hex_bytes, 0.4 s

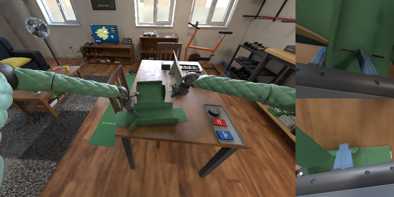R 192 531 647, -38 88 29, 92 38 7, 0. L -86 624 574, 44 90 5, 7 2 -100, 61. Base. Head 0 40. Camera 642, 0 65 76, 100 0 0

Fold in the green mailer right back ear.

7DF82E8AE800800800FEE800800800800800800712800800800800800
